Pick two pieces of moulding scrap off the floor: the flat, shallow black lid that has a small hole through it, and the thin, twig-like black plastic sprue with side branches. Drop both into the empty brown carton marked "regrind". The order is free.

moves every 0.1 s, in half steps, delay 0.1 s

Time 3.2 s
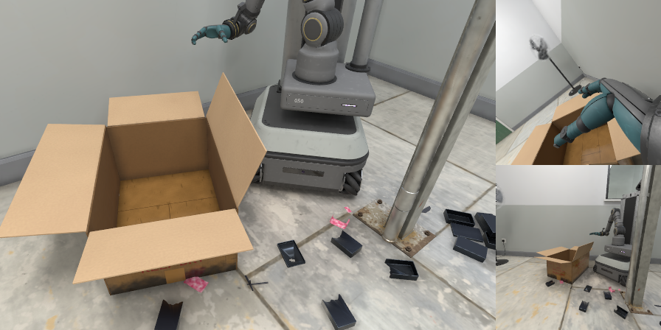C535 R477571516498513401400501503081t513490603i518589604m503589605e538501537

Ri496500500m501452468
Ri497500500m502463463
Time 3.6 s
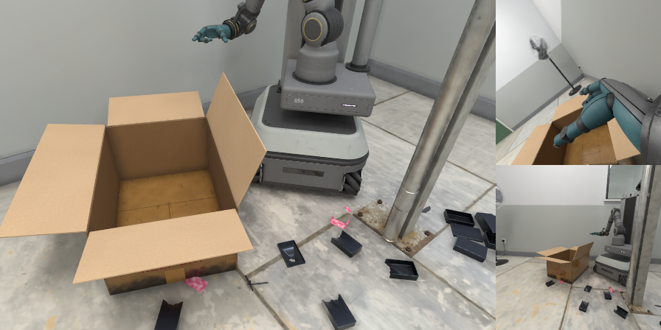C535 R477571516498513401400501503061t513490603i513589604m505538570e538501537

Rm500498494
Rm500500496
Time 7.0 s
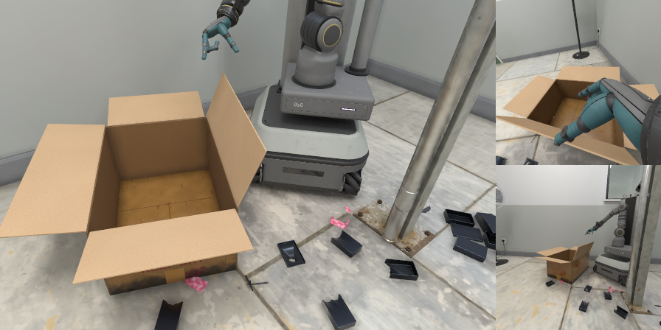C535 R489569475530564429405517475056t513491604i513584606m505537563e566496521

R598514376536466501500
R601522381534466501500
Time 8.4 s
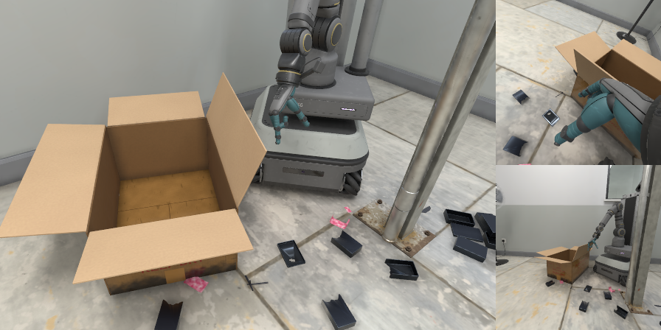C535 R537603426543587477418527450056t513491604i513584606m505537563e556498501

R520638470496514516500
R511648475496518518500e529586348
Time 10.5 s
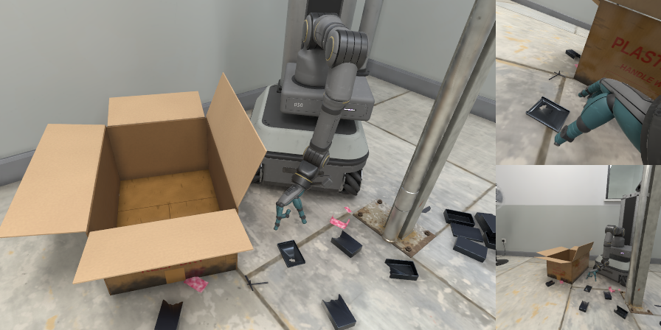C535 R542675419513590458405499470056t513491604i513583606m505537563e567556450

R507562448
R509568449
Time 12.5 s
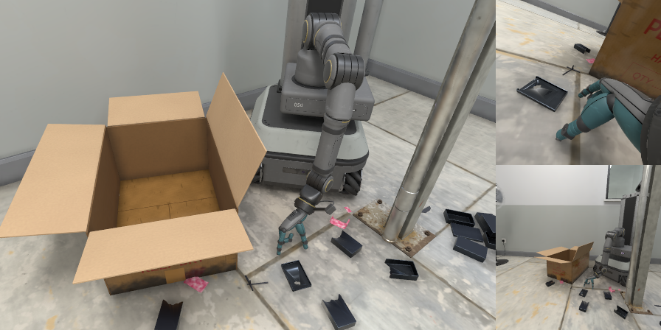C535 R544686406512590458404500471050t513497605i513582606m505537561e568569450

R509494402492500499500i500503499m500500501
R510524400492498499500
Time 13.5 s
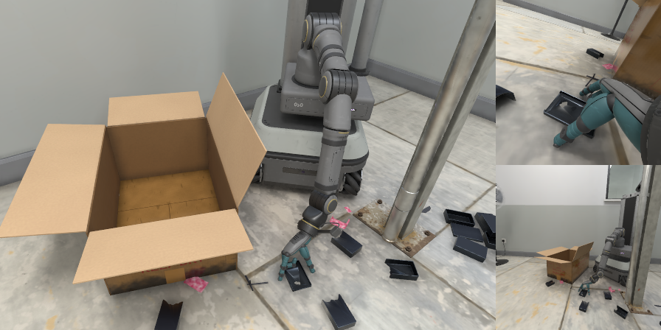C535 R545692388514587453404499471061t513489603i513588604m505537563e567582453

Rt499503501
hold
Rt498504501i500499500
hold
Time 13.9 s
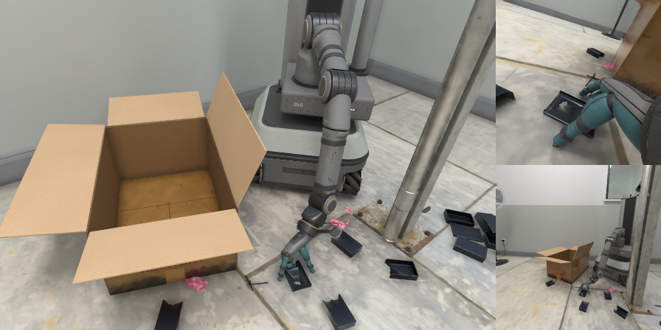C535 R545692388514587453405499470061t514489603i513588604m505537563e567582453

hold
R506512501t498505501
R506508501t498504501i499492502
Rt499509502i500486502
Rt499514501i500483501
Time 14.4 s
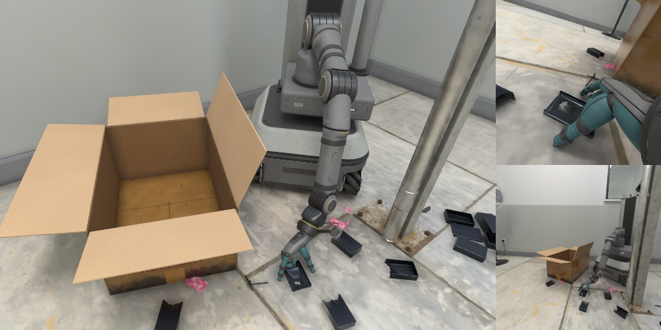C535 R545692388514587453405500470061t513489603i513588604m505537563e567582453

R504508503t500517501i500483501
Ri499484501
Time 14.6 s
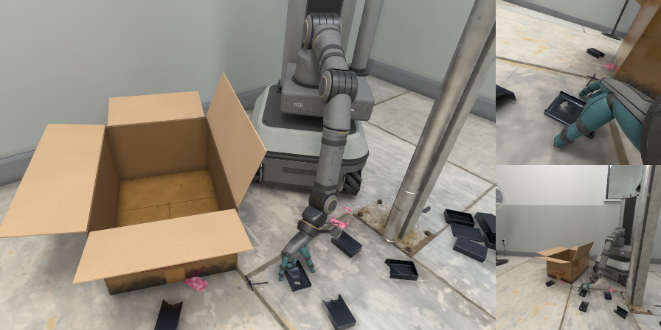C535 R546691387514587453405499470056t513490603i513582604m505537563e567581453

Rt499515501i499491501
Rt498513501i500492501
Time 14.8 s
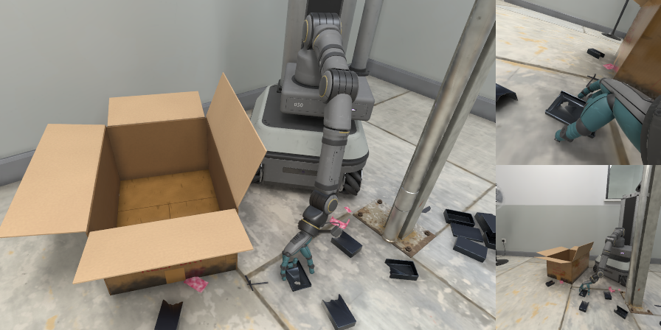C535 R546691387514587453405499470046t515499604i513578605m505537563e568581453

Rt497507500
R501512504
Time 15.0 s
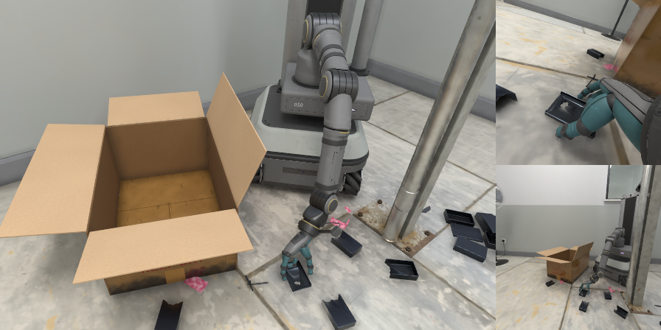C535 R546691387514587453405499470045t516499604i513577605m505537563e568581453

Ri499493500
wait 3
Rt497503501i499492501
hold
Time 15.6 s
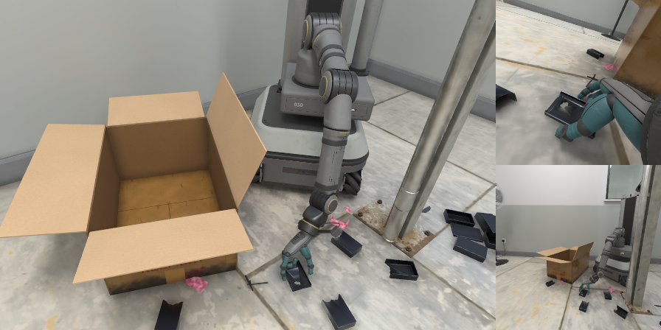C535 R545691387513587453404498470046t516498604i513576605m505537563e567582453

hold
Rt497502500i499494500
Ri499495500
Rt497503500i500498500
Rt497509501i500493500m500500499
Rt497513501i500488500m500500497
Rt497515501i500486500
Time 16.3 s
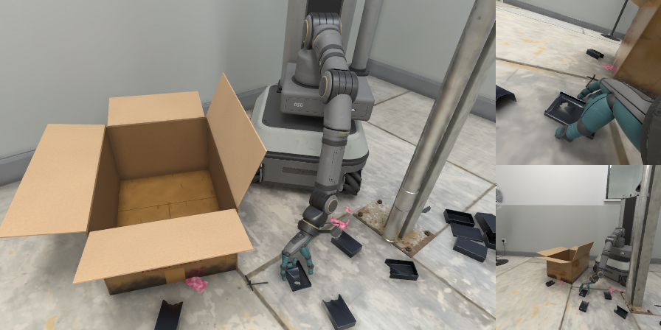C535 R545691387513587453404498471046t516498604i514576605m505537562e567582453

Rm500500497
R503510505m500500497
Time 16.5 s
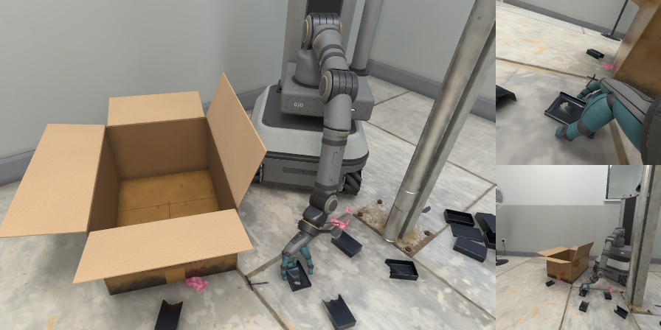C535 R546691387513587453404499470045t516499604i514575605m505537560e567582453

R501508504t497514501i499488500
R501502504
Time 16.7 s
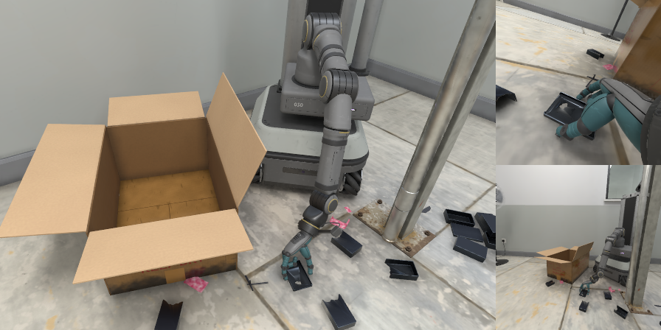C535 R546691387513587453404499470041t516501604i514572605m505537558e568581453

R501494506t497513500m500500497
R499478508
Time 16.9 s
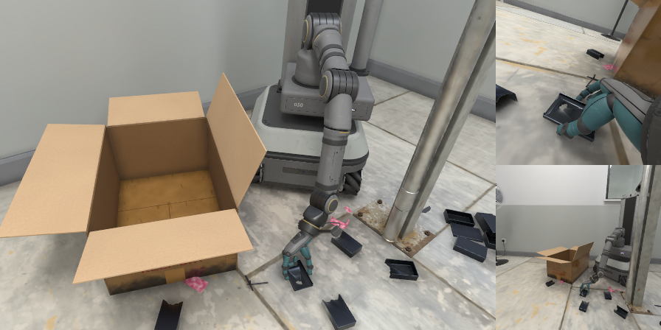C535 R546691387513587453404499470037t516504605i513569606m505537557e568581453

R498458514i501490499
R495432520m500500498
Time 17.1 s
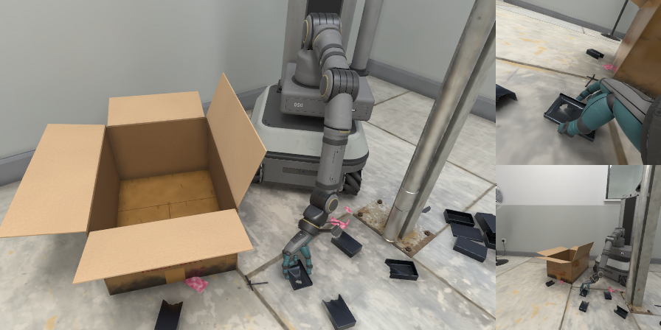C535 R546690388513587453404499471036t514505605i513570606m505537556e568580452

R492418527
R492424527t501510500i500490499m500501498
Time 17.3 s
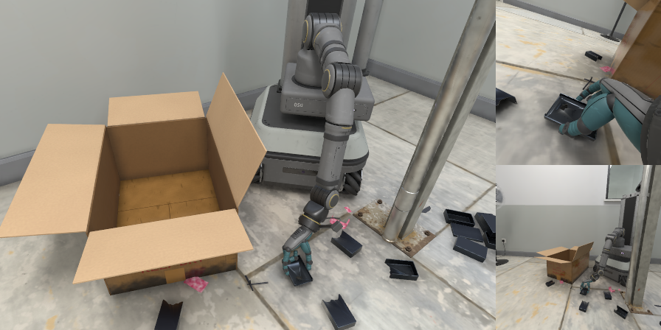C535 R546686389513587453404499470036t513505605i513569606m505537555e568575451

R493440523
R496464516
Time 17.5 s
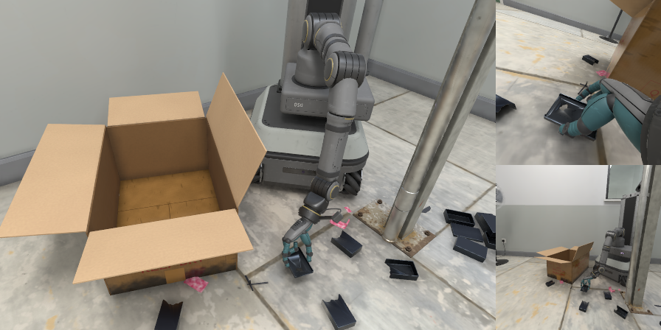C535 R545680391513587453404499470036t513505605i513569606m505537554e568567450

hold
hold
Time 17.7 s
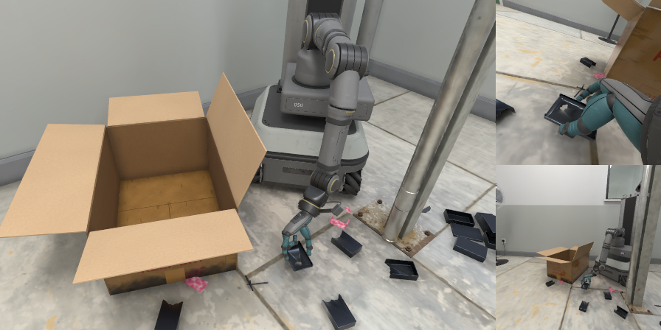C535 R544676393513587453404499470037t514504605i513569605m505538553e568562450

hold
Rt502511499i501491499
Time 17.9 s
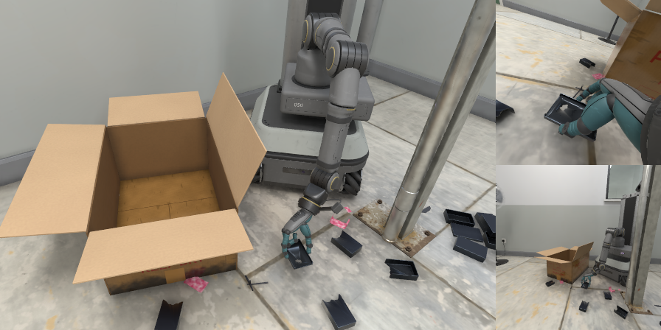C535 R544675393513587453404499470037t514504605i512569605m505538553e568562450

hold
R500496498
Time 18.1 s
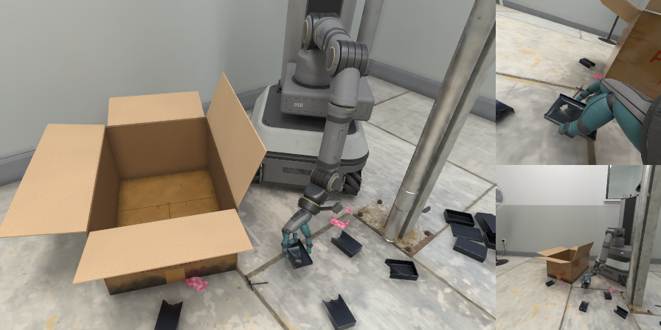C535 R544675393513587453404499470036t514505605i512569605m505538553e568562450

R499480494499496504500
R498458486499490510500
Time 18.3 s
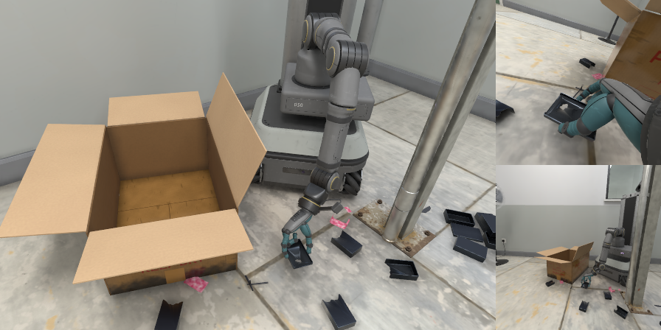C535 R544675393513587453404499470036t516505604i513570605m505538553e568562450

R495428475498480516500t499510500
R494404467499474522500
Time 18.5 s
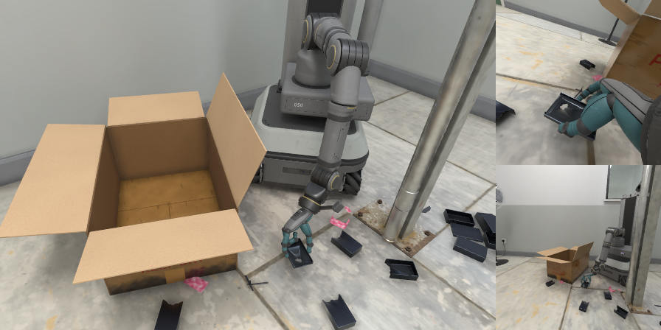C535 R544672392512588453405496468036t516505604i513570605m505538553e569558450

R495380459496468526500e520414513
R496366457496466528500e520406519
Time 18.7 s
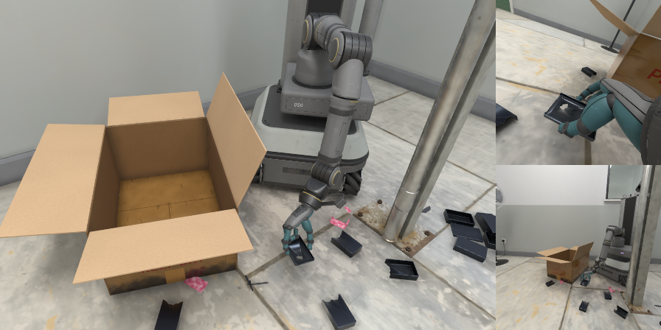C535 R544665389510588454408491461036t515505604i513570605m505538553e570552451

R496358457494464527500e513404524
R494354457492462527500e504404529
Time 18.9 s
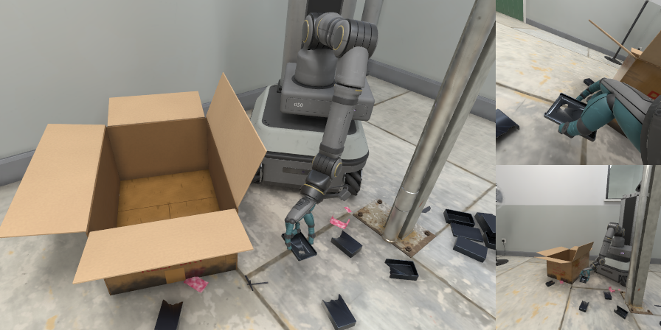C535 R544657387509588454412485455036t515505604i513569605m505538553e571549451

R492354456491460525500e495406534
R492352456491460525500e487410537
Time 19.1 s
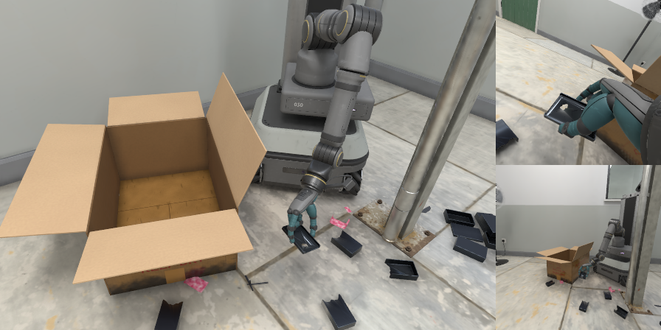C535 R543646384507588453418478447036t515505604i513569605m505538553e572541453

R487352460489460525500e476412541
R481354461489460525500e468418544
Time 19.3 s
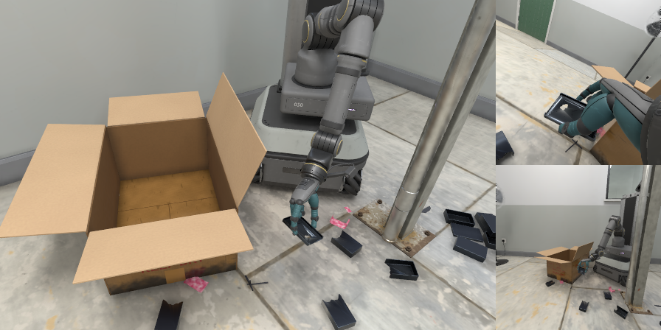C535 R543632379506587451428470438036t515505604i513569605m505538553e570531457

R468356465490460527500e461424547
R458358468492460527500e455430548
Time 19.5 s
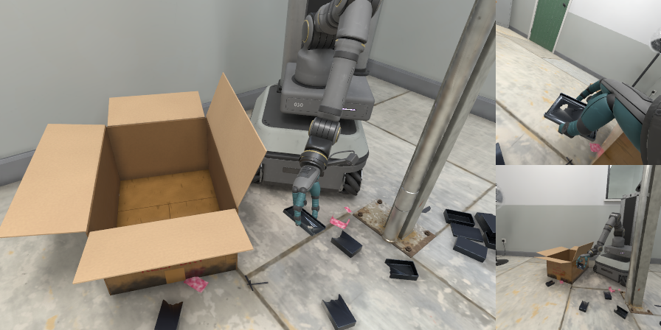C535 R541624377506586449434465433036t515505604i513569605m505538553e569528459

R439364476494462531500
R422372483495464536500
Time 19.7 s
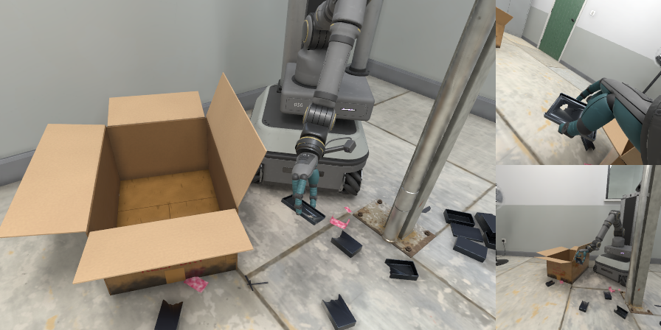C535 R539613374505585448445459427036t515505604i513569605m505538553e566522463

R402390493497466540500
R389406503500470542500
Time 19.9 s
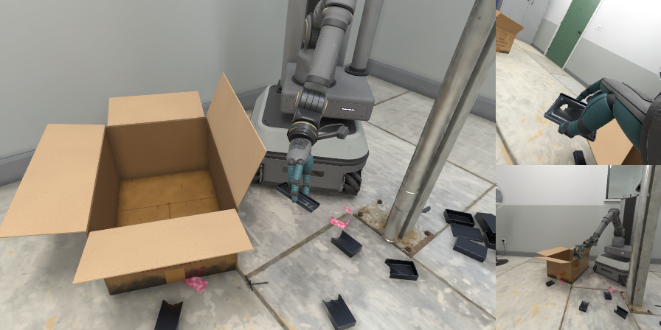C535 R532600372502585447459452422036t515505604i513569605m505538553e560516468

R375426515504474545500
R369446527506476547500
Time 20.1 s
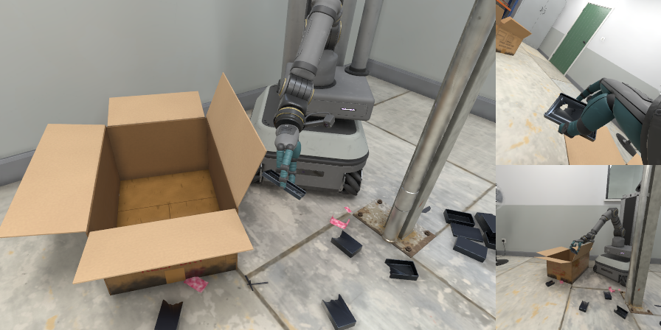C535 R523593372497585447471448420036t515505604i513569605m505538553e555514470

R364468536510476546500
R365490546512476546500
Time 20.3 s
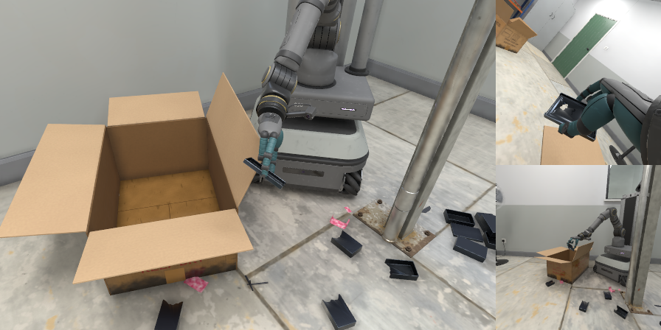C535 R516590374491585447479447418036t515505604i513569605m505538553e553514471

R367514555516476543500
R372534563521476541500e448528493
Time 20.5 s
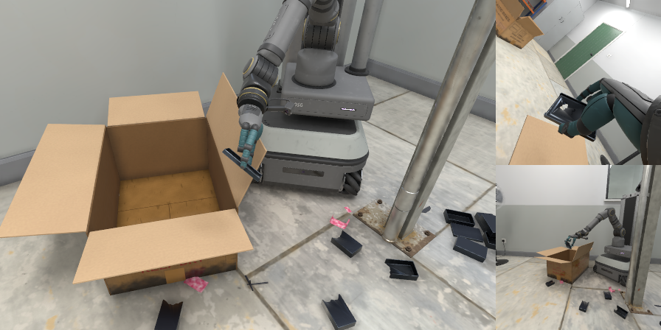C535 R505588377484584449491447416036t515505604i513569605m505538553e549514472

R382556569525474536500e449536487
R391572572528474532500
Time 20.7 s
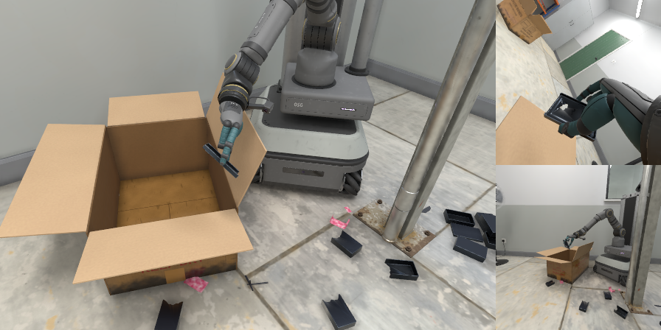C535 R495590381478584451502451413036t515505604i513569605m505538553e544515472

R401586573530474528500
R411598573531476524500
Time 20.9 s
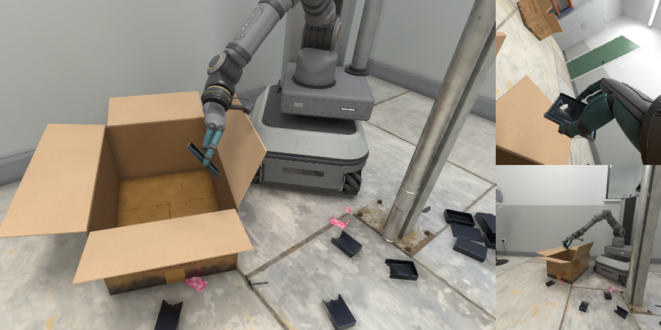C535 R484596388472586457515459410036t515505604i513569605m505538553e538520470

R422606572533476523500
R432614571534478519500
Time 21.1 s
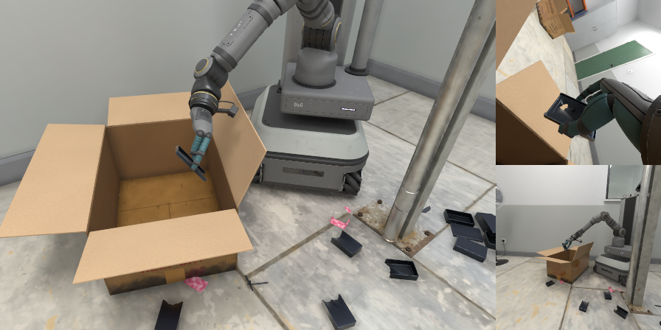C535 R478602392469587461521466408036t515505604i513569605m505538553e536523470

R440618571534478519500
R446624569534478517500
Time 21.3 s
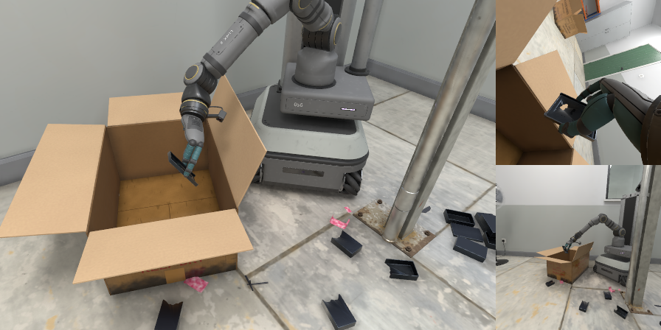C535 R471612399466588468530478407036t515505604i513569605m505538553e531530467

R452626568534478517500
R459628563534478517500t501510500
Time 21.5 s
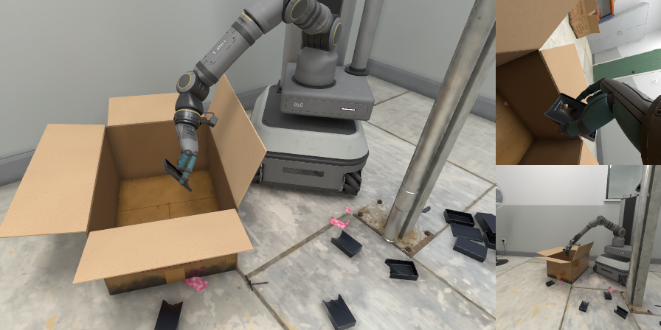C535 R468619403465589472535485408036t515505604i513569605m505538553e529533467

R468622558532480515500
R475612551528482514500
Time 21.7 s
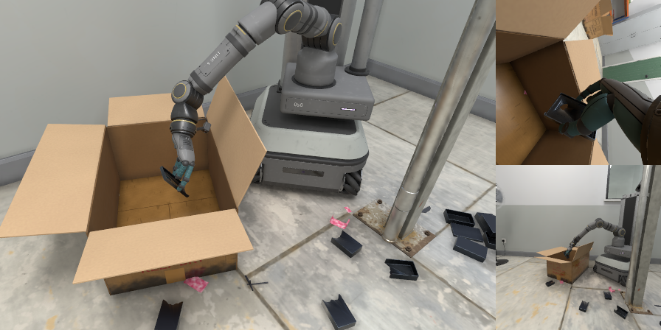C535 R464632409461590479542497409036t515505604i513569605m505538553e525543465

R480596542525486511500
R485580534519488511500
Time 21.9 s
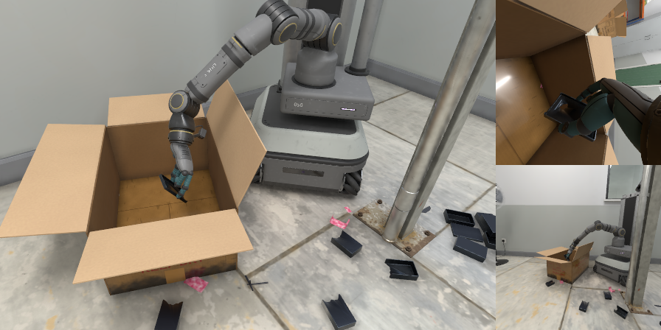C535 R462638412460590483546504411036t515505604i513569605m505538553e524546465

R491560525515490508500
R494542517511492508500
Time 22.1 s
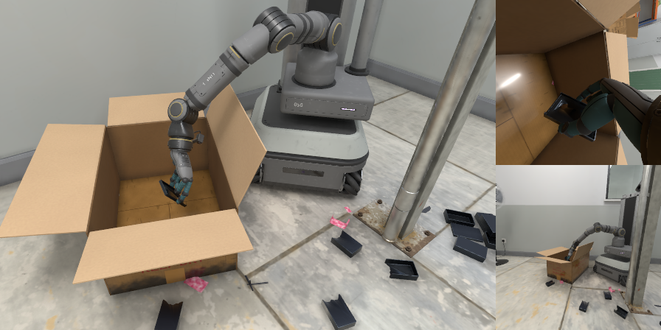C535 R461645416458590487549510413036t515505604i513569605m505538553e523551465

R497526510
hold
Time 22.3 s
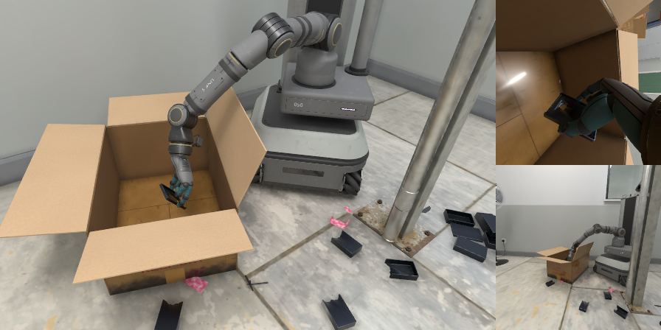C535 R460650418456589489551515415036t515505604i513569605m505538553e522554465

hold
hold
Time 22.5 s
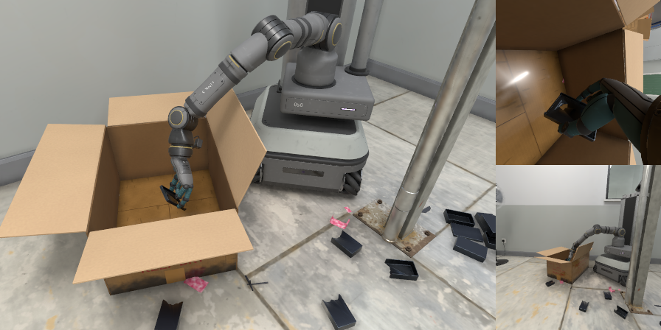C535 R460651418455589490551516416036t515505604i513569605m505538553e522555465

hold
Rt500510500
Rt499507501i500495501
Rt499500501i500502501m500499503
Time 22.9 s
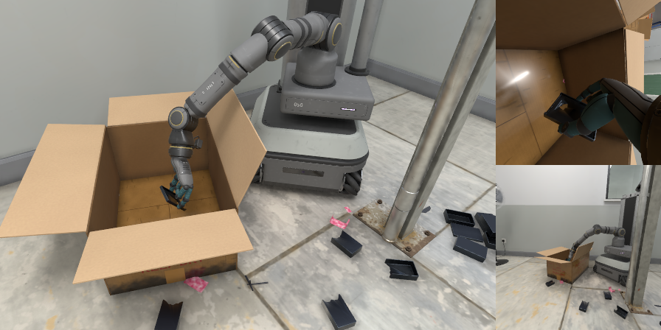C535 R460651418455589490551516416036t515505605i513569605m505538553e522555465

Rt498491500i500512500m500499506
Rt498486499i500515499
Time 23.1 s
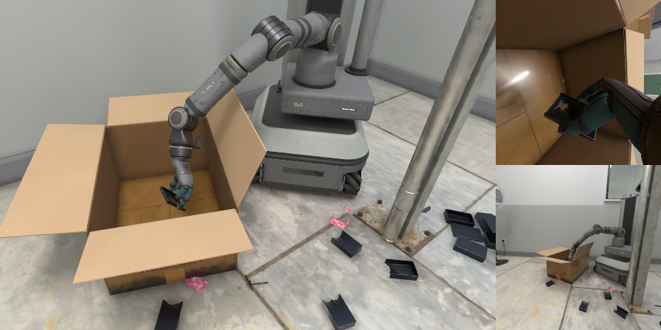C535 R460651418455589490551516416038t515505605i512572606m505537554e522555465

Rt498486498m500500505
Ri500509498m500500505
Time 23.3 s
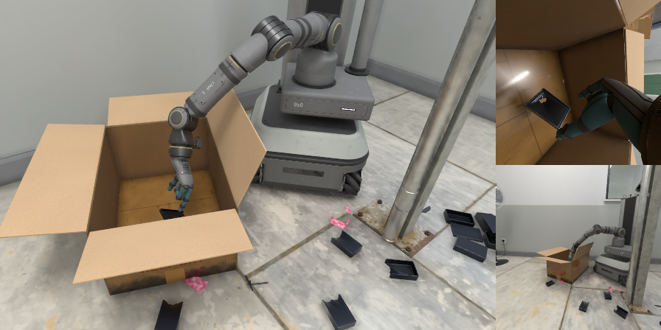C535 R460651418455589490551516416055t513493604i512585605m505537559e522555465

hold
hold
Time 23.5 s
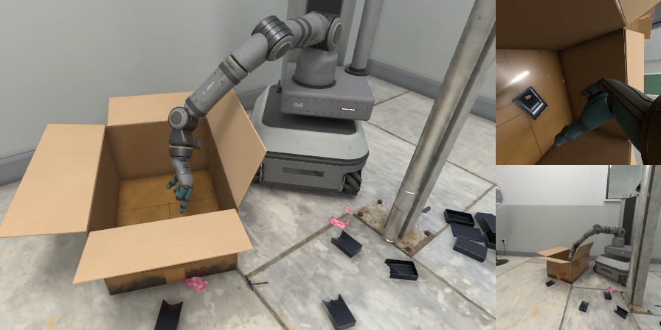C535 R460651418455589490551516416059t513490604i512587604m505537561e522555465

R505480493500500498500
R510458485501500496500t500502500i500499500
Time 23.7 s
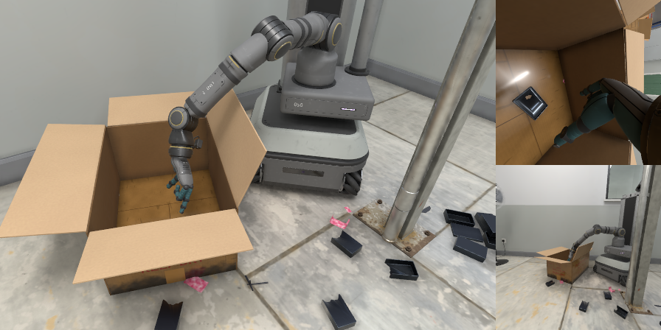C535 R460651418455589490551516416061t513490603i512589604m505537562e522555465

R518428470t500504501i500496501m500500499
R526406459498502498500i500499501m500499500
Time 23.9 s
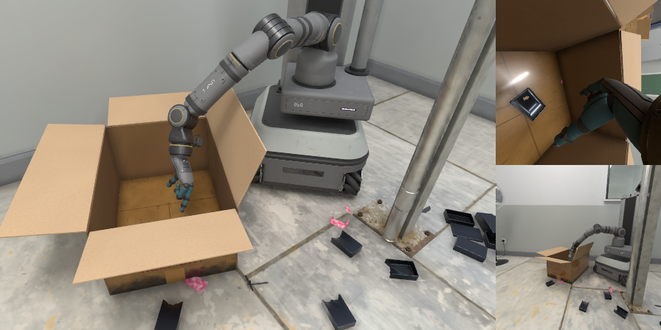C535 R461648417456589490551516416059t513491604i512588604m505537562e523553464

R533388448496504499500i500498501m500499500
R543378439492506499500t500502501i500497501m500500501
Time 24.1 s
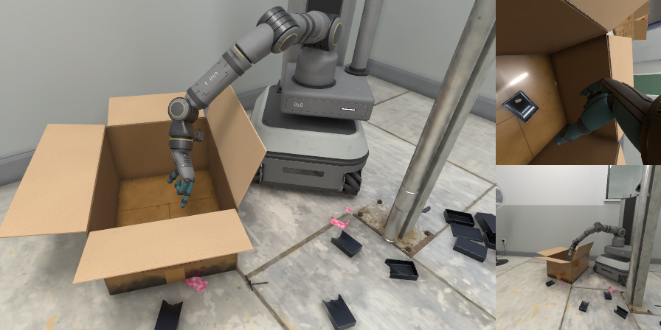C535 R463641414456589490551515415056t513493604i512587605m505536562e525549463

R549374434488506500500t500506502i500493502m500500499
R556376429482506502500t500503500i500498500m500501500
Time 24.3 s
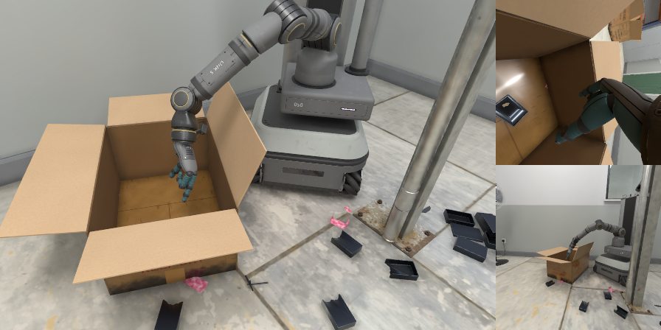C535 R466631409456589489550513414054t513494604i512584605m505536563e529543463

R562380428480508501500t500502500i500499500
R569384427476508501500t500503501i500498501m500500499
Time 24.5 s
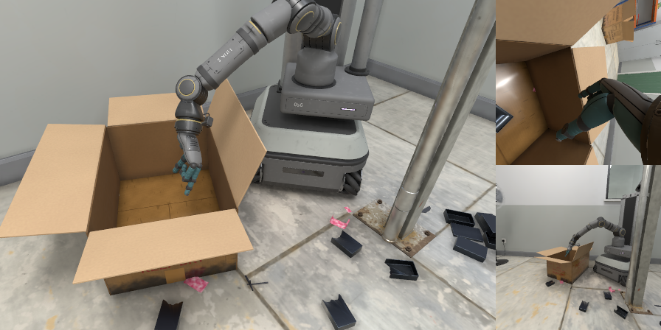C535 R471620402455588484548508412049t513497605i512580606m505537562e536534463

R577388426474510498500t500501499i500501499m500500501
R585394427472510496500t500503497i500501498m500500501
